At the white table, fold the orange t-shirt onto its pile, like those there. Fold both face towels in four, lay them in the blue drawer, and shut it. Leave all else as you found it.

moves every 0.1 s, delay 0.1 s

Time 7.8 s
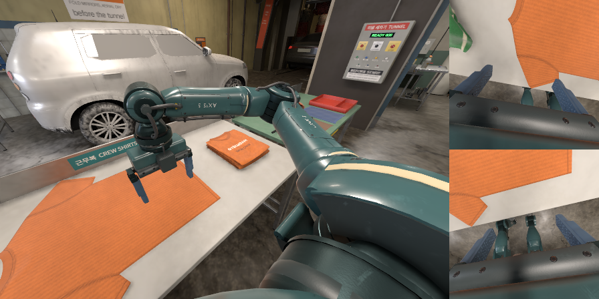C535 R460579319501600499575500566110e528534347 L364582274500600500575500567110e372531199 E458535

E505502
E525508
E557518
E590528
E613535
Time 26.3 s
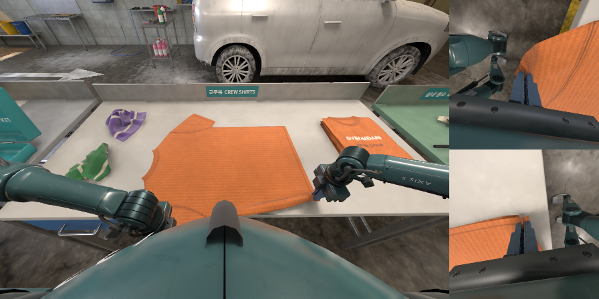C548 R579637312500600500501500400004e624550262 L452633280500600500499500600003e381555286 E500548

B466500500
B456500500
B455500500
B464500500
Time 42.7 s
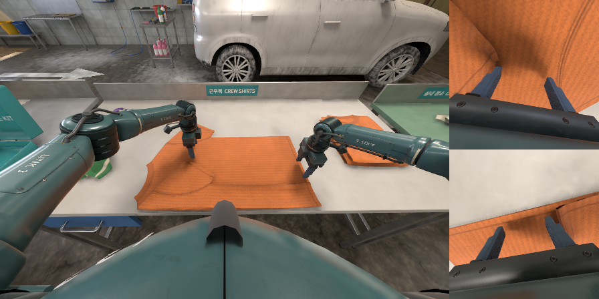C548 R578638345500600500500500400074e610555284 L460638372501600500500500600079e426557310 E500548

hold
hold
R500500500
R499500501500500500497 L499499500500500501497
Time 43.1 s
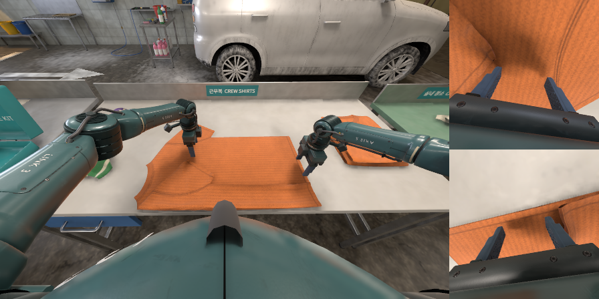C548 R578637346500600500500500400074e610555284 L460637373501600500500500600079e427557310 E500548

R496497503500499500500 L495497499500499501500
R491494505500498500493 L490494497500498500492
R485491507501497500500 L483492496500497500500
R481488509501496500492 L479489495500496500490
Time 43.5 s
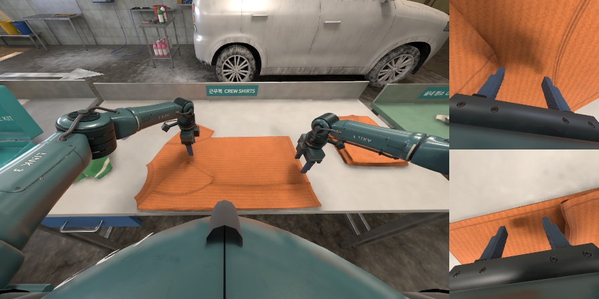C548 R575635348500600500502500400064e609555286 L457635372500600500498500600068e424556310 E500548

R478486511500496500500 L476487494500496500500
R477486512500496500493 L475486494500496500491
R478487512500496500500 L476487494500496500500
R481488510500496500497 L478488494500496500496
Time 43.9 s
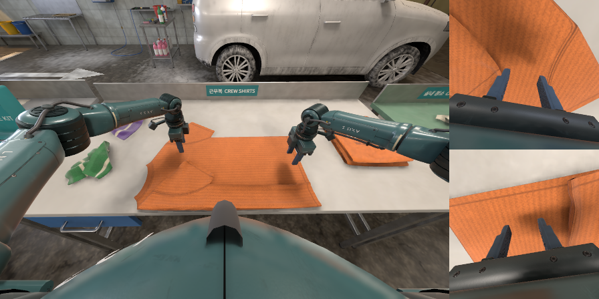C548 R566630353500600500508500400049e604554291 L446630370500600500492500600051e413552308 E500548

R484490508500497500500 L482490495500497500500
R488493506500498500500 L487493497499498500500
R494496504 L493496499
hold
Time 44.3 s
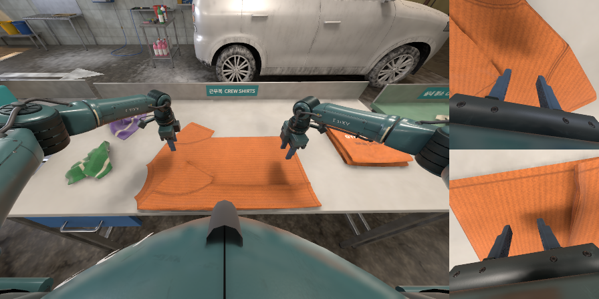C548 R559626356500600500512500401046e599553295 L439626368500600500488500599046e405549305 E500548

R500500500
hold
B501500499
B509501493
B523502483
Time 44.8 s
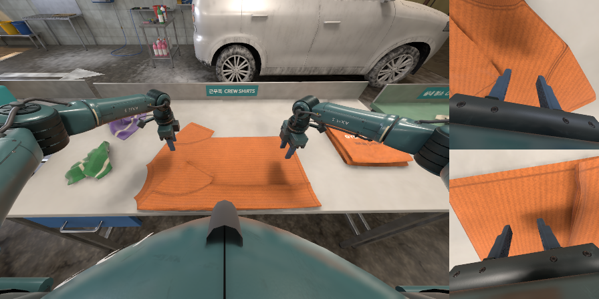C548 R559626356500600500512500401046e599553296 L439626368500600500488500599046e405548305 E500548

B539502471
B550502463
B555502458
B553502459
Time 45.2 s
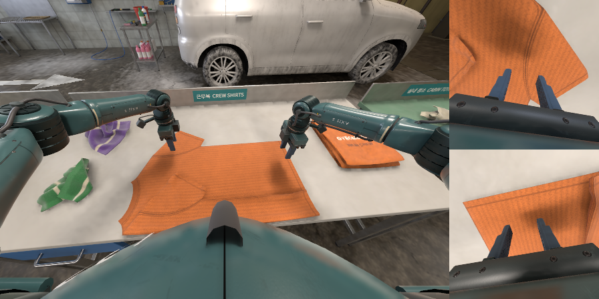C548 R559626356500600500512500401046e598553294 L439626368500600500488500599046e404548300 E500548

L500500499 B545502465
B533502475
B518501486
hold
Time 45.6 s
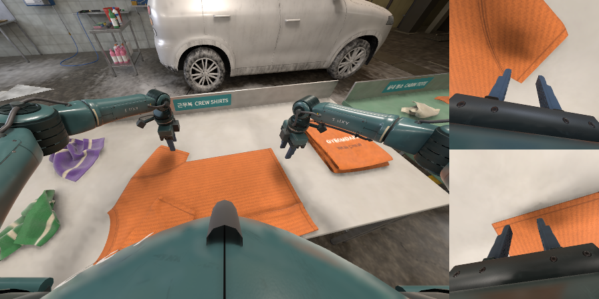C549 R559626356500600500512500401046e599553294 L439626368500600499488501599046e405548303 E500548

hold
hold
hold
hold
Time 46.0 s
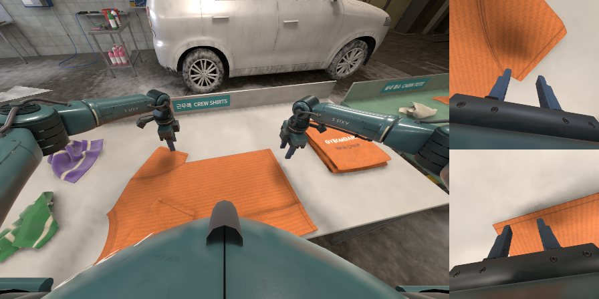C548 R559626356500600500512500401046e599553296 L439626368500600500488500599046e405548305 E500548

hold
R500500500 L499500500
R498502504 L495502501
R495505508500499500500 L490505503500499500500
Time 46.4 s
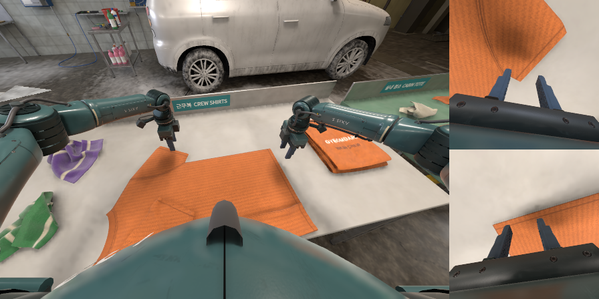C548 R559626356500600500512500401046e599553295 L439626368500600500488500599046e405549305 E500548

R492507511500498500500 L485507504500498500500
R490508514500498500500 L481508505500498500500
R489510517500498500500 L477510506500498500500
R488511518500497500500 L476511507500498500500
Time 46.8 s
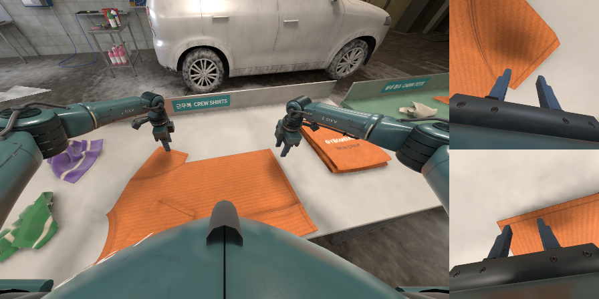C548 R556629362500600500515500401046e594555299 L432629370500600500485500599046e404550304 E500548

R488510517 L477510506500497500500
R489508516501498500500 L480509505
R492506512501498499500 L484508504501499500500
R494505509 L488505504501499500500
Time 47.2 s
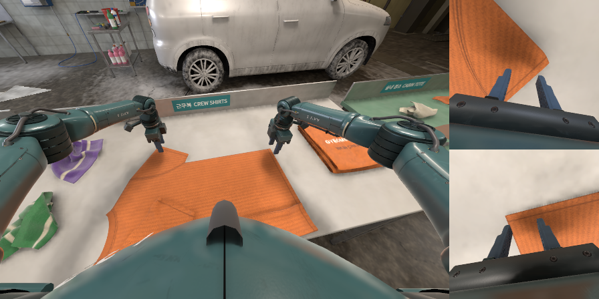C548 R551633369500600500518500402046e584557304 L422633373500600500482500598046e405553304 E500548

R497503505500499500500 L493503502
hold
L500500500
hold
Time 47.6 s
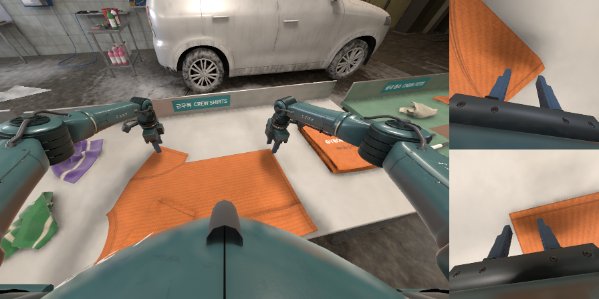C548 R550634370500600500519500402046e579558305 L420634373500600500481500598046e405554304 E500548

R500501500 L499501500
R500507499 L498506500
R501513498 L498511500
R501516498 L497515500
R501516498 L497515500
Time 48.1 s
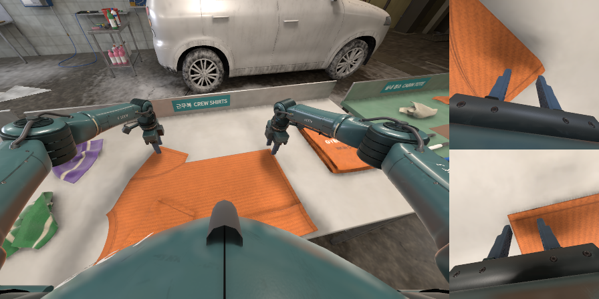C548 R550637370500600500519500402046e579560305 L419637373500600500481500598046e406556304 E500548

R501514498 L498514500
R500511499 L499510500
R500506500 L500506500
R500503500 L500503500
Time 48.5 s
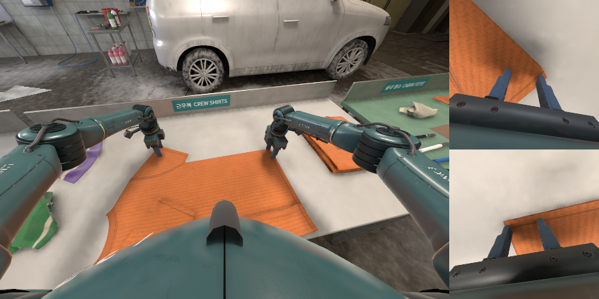C548 R550643369500600500519500402046e578562304 L418643373500600500481500598046e408559304 E500548

L500502500
hold
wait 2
R500502501
hold
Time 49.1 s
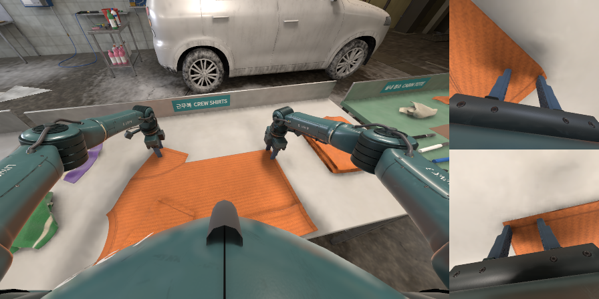C548 R550644369500600500519500402046e577563305 L418643374500600500481500598046e409560304 E500548

R500502500
R500502500
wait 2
R500502500500500500494 L500502500500500500493
hold
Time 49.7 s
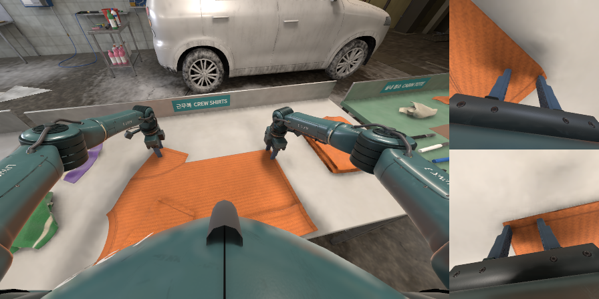C548 R550644369500600500519500402046e577563305 L418643374500600500481500598046e409560304 E500548

hold
hold
R500502501500500500494 L500502500500500500495
hold
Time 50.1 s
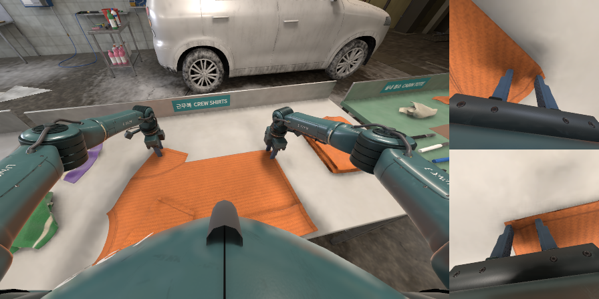C548 R550644369500600500519500402036e577563305 L418643374500600500481500598036e409560304 E500548

hold
hold
R500502500500501500495 L500502500499500500495
hold
hold
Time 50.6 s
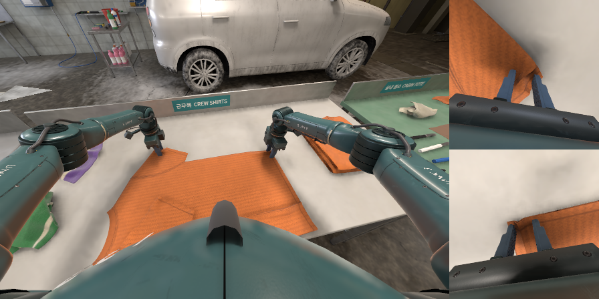C548 R550644369500600500519500402031e577563305 L418643374500600500481500598031e409560304 E500548

hold
R500502500500500500494 L500502500500500500494
hold
hold
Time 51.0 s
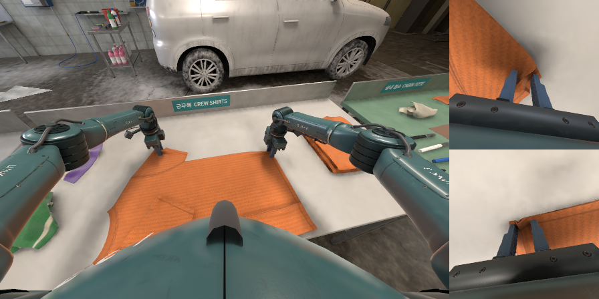C548 R550644369500600500519500402024e577563305 L418643374500600500481500598024e409560305 E500548

hold
R500502501500500500495 L500502500500500500494
hold
hold
R500502500
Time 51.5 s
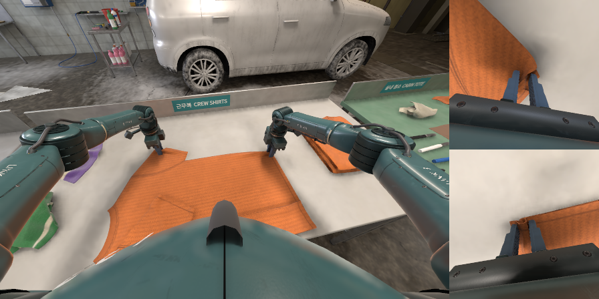C548 R550644370501600500519500402019e576563305 L418643374500600500481500598019e409560304 E500548

R500502500500500500494 L499502500500500500495
hold
hold
hold
R500502500500500500493 L500502500500500501493
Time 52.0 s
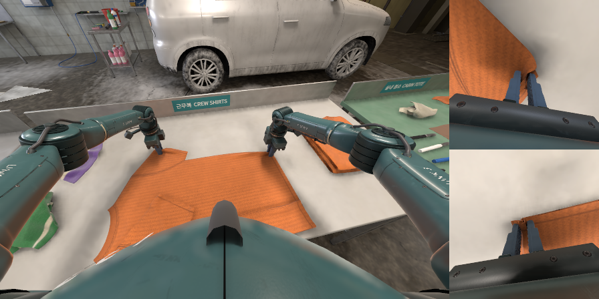C548 R550644369500600500519500402013e576563305 L418643374500600500481500598014e409560304 E500548

R500502500500500500493 L500502500500500501493
hold
hold
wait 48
R501499500501500501500 L500497500
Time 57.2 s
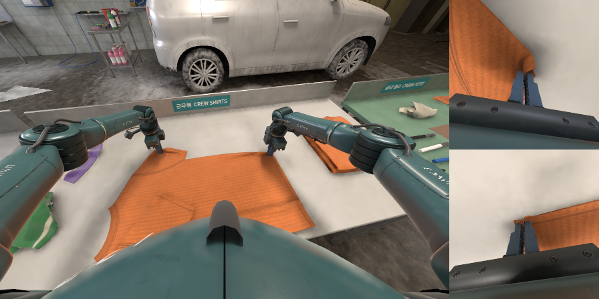C548 R550644369500600500519500402005e576563305 L418643374500600501481499598005e409560304 E500548

R501497500502500501500 L501492499501500500500
R501495500503500500500 L502487498502500500500
R501492499503500500500 L502483497503500500500
R501491498504500501500 L502479496503500501500
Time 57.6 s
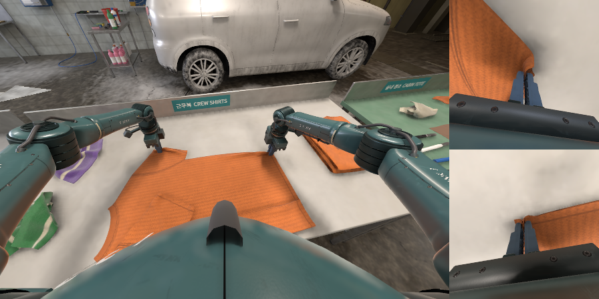C548 R550643369500600502519502402005e579562304 L419640373500600502481498598005e405557303 E500548

R501491498504500501500 L502478495503500501500
R501491498504500501500 L503478493504500500500
R501492497504500501500 L502479491504500500500
R500493496504500501500 L502480489503500501500
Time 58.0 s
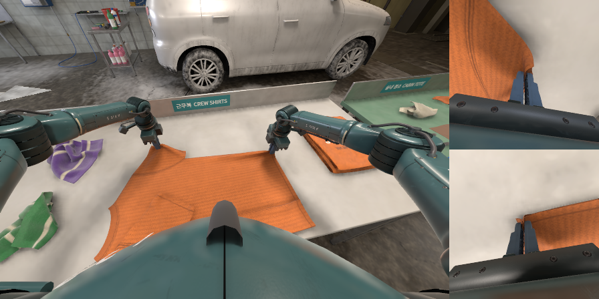C548 R551639369499600508519508402004e585560302 L420632371499600506481493598005e396551300 E500548

R501493496504500501500 L502480488503500501500
R501493496504500501500 L503482487503500501500
R501494496504500501500 L503483486503500500500
R501494495504500501500 L503483485503500500500
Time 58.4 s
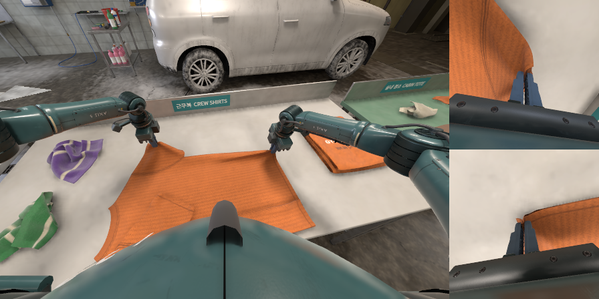C548 R551636367497599515519515403004e591559299 L421622366497599513481487597005e388545295 E500548

R501494495504500501500 L503485484503500501500
R501495495504500501500 L504486483504500501500
R501495494504500501500 L504487482504500500500e487489488
R501496494504500501500 L503487482503500500500e489490488
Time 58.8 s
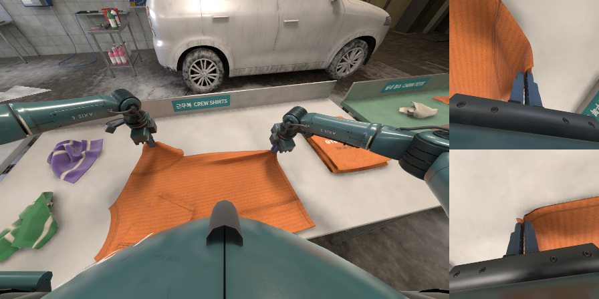C548 R551633365496598521518521404004e596557296 L422615359496598518481482597005e382541289 E500548

R501496494504500501500 L503488481502500501500
R501496494504500501500 L504490481503500501500
R501496493504500501500 L504491480503500500500
R502497493503500501500 L504492479503500500500
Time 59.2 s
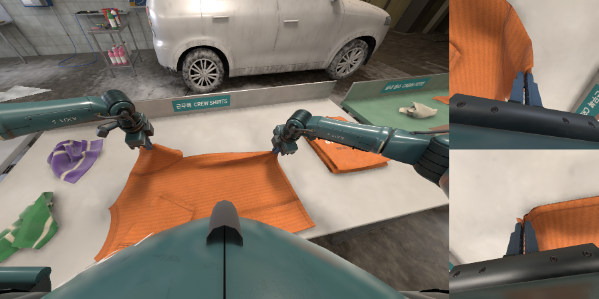C548 R552631362495596527518528406004e601557293 L424610350495597523482477595005e377538284 E500548

R501498493503500500500 L504493479503500501500
R501498493504500500500 L505494479503500501500
R501498493504500501500 L504495479503500501500
R502498494503500501500 L504496480503500500500
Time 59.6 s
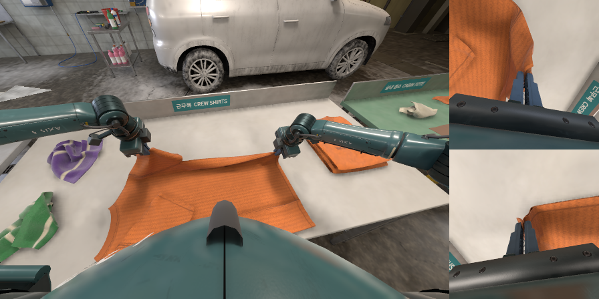C548 R552630360494595532518532407004e604556290 L425607342495596527482472594005e373537278 E500548

R501498495503500501500 L504497482502500500500
R501499496503500501500 L503499485502500500500
R501499497502500500500 L502499489
L501500494
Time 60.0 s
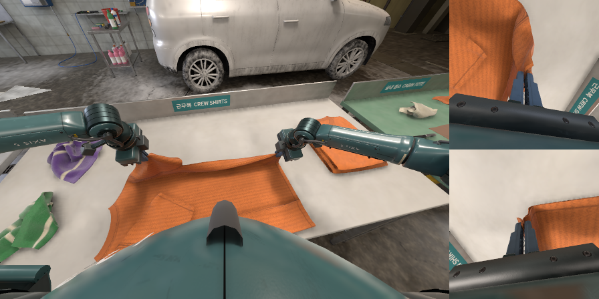C548 R553629357493593537517538409004e607556287 L427605333494595532482468593005e370538274 E500548

hold
hold
hold
hold
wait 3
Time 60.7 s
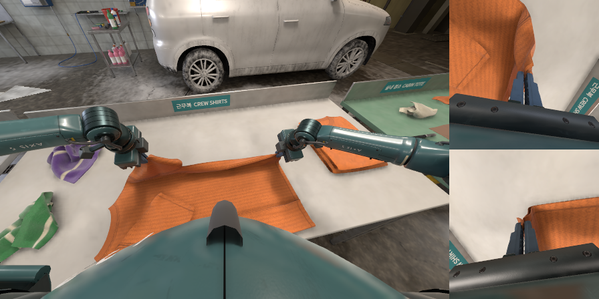C548 R553629357493592537518538409004e608556286 L427605332494595532482468593005e370538273 E500548

L500500501 B499500500
R499500502 L499500502 B498499500
R498500504 L498500504 B496498500
R498500506 L498500506 B494497501
R498500507 L498499507 B492497501
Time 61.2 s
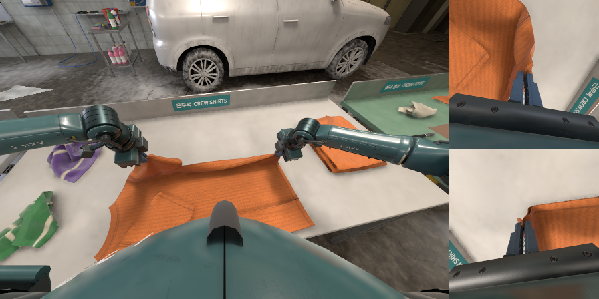C548 R552629358493593537518538409004e607556287 L427606333494595532482468593005e370538273 E500548

R496499508 L496499509 B491496501
R496500509 L495500511 B490495501
R496500511 L495500512 B489494501
R496500512 L496500512 B488494501
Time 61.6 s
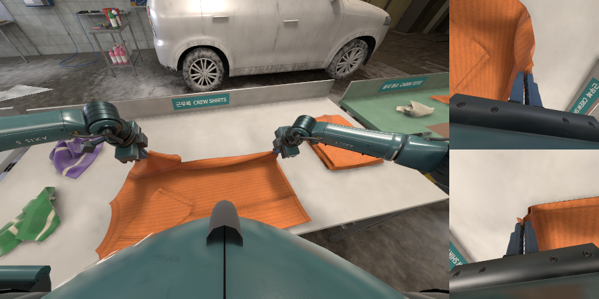C548 R551629361493593537517538409004e605557290 L425605337494595532482468593005e370538275 E500548

R495499513 L495500513 B487494501
R494500513 L494500514501500501500e504497506 B486494501
R494500514501501500500 L494500515e504496506 B485493501
R495500514 L495499515500501500500 B485493501
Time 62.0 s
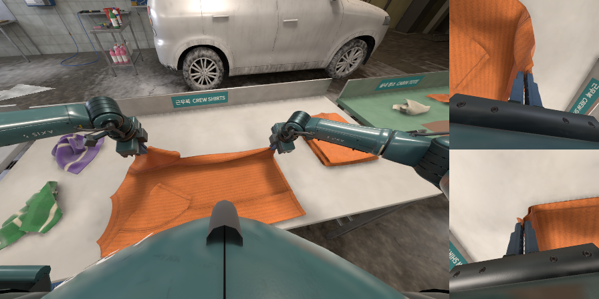C548 R549630367493593537517538409004e600558293 L423606343494594532482467593005e371538277 E500548

R495499514 L495499515 B485493501
R495499514 L494500515 B486493501
R495500513 L494501514 B486494501
R495500512 L495500513 B487494501
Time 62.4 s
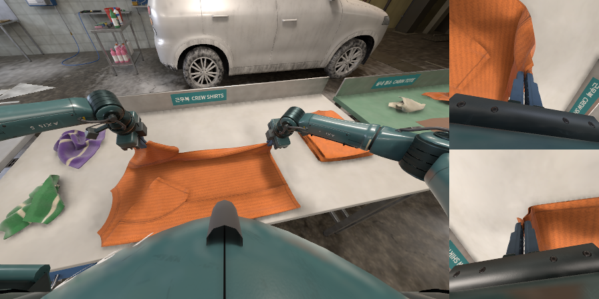C548 R547629373493592538517538409004e596558297 L420605350494595532483468593005e373537279 E500548

R495500511 L495500512 B488494501
R496499511 L496500511 B489495501
R497500509 L497499510 B491496501
R497500508 L497500509 B492496501
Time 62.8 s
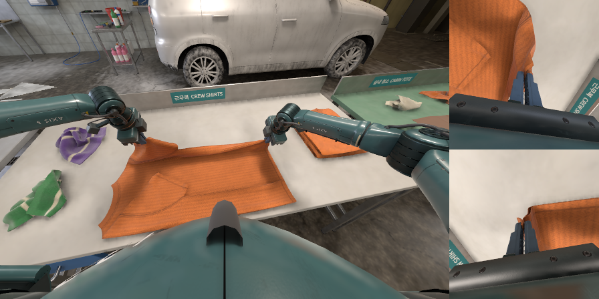C548 R545629378493592538517538409004e591558300 L419605355494595532483468593005e374537281 E500548

R497500506500501500500 L497500507 B494497501
R498500505 L498500505 B495498500
L499500503 B497499500
hold
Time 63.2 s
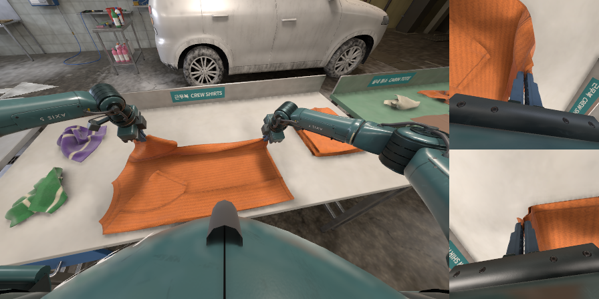C548 R544629380494592538516538409004e589559301 L418605358494595532483468593005e375537282 E500548

R500500501
hold
hold
hold
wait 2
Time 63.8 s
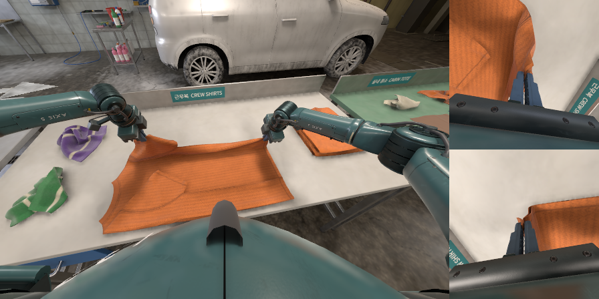C548 R544629381493592538516538409004e588559301 L418605358494595532483467593005e376537282 E500548

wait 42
R500500499501500500500 L501500496
R500500497 L501500491501500500500
R500500495502500501500 L501500486
R500500494503500501500 L502501483501500500500
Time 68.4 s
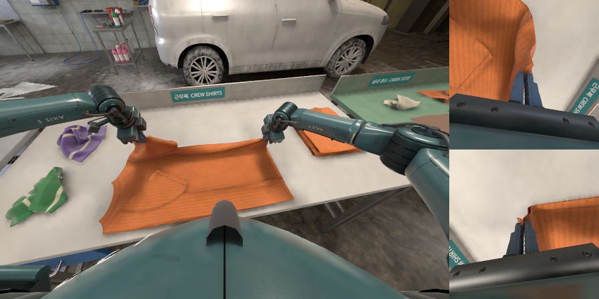C548 R544629380493592539516540410004e589559300 L418605355494594533483467593005e375537281 E500548

R501500493503500501500 L503501481501500500500
R502500493504500501500 L504502479501500500500
R502500492504499501500 L504503479502500501500
R502501491504499500500 L504504478
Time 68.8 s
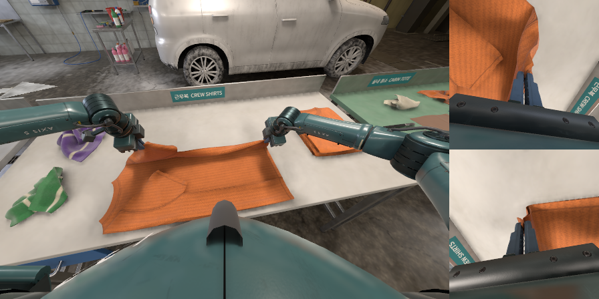C548 R544629377492589544515545412004e593559298 L419606347494594534483465592005e371538276 E500548

R501501492504500500500 L504505479501500500500
R501502492504500501500 L504507479501500500500
R502503492503500501500 L504508480502500500500
R502503492503500501500 L503509480
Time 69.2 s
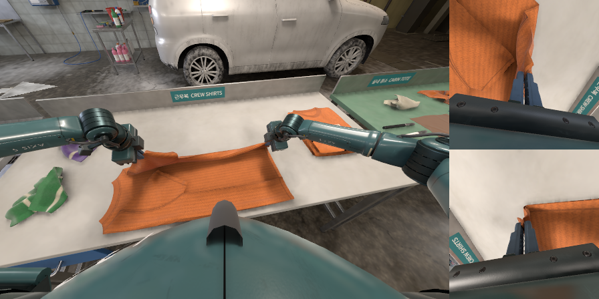C548 R545630373491587549516550415004e598560294 L421609338493593537483463591005e369539271 E500548

R501502492504500501500 L503511481501500500500
R501503492505500501500 L503512481501500501500
R501504492504500501500 L504512482502500501500
R502504493504501501500 L504513483502500500500
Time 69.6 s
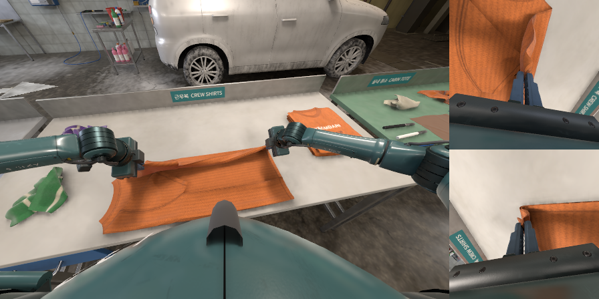C548 R545631370490583554515555418004e601561291 L423613329493592539484461590005e367541267 E500548

R501504493504501501500 L503515483501500500500
R501505493504500501500 L502516484501500500500e499503497
R501505494504500501500 L503516485502500500500
R501506493504500501500 L503517486502500500500
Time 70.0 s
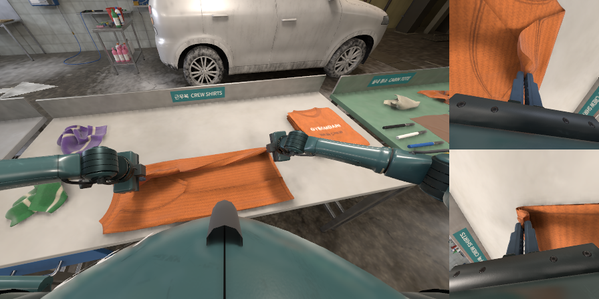C548 R546633367489580559514560421004e604563288 L424620322493591541484458589005e366543265 E500548

R502506494504500501500 L502518487502500501500
R501507494504500500500 L502518488
R501506495505500500500 L502519490501500500500
R501506495505500501500 L502520492502500500500
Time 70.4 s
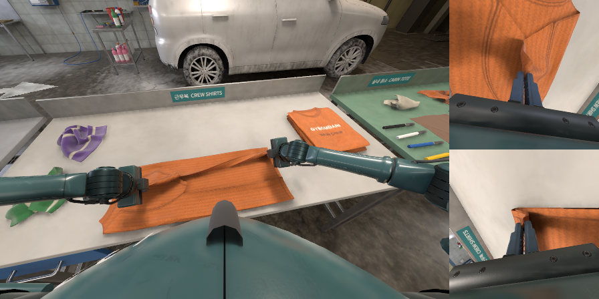C548 R546636364489576564513565425004e605566284 L425628317492590543484456588005e366547265 E500548

R501506496504500501500 L501519493
R500506497503500501500 L501517493501500500500
R500505497503500501500 L501514495501500500500
R500504498e501509493 L500511497
